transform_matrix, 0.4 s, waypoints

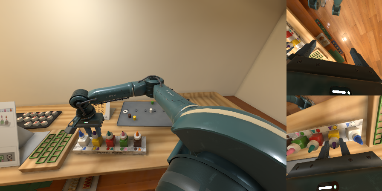R 471 -132 107, 0 0 -100, 72 69 0, 32. L 316 156 280, 0 0 -100, 0 100 0, 110. Base. Head -48 31. Camera 89 -67 517, 57 -63 -52, -74 -67 0
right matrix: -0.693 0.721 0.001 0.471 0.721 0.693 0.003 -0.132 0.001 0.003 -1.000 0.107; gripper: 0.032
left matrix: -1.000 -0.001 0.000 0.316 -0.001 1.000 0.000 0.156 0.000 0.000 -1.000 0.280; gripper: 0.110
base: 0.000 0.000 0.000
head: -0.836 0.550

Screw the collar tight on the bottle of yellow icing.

right matrix: 0.143 0.990 -0.001 0.471 0.990 -0.143 0.006 -0.132 0.006 -0.002 -1.000 0.106; gripper: 0.000
left matrix: -1.000 -0.002 0.000 0.316 -0.002 1.000 0.000 0.156 0.000 0.000 -1.000 0.280
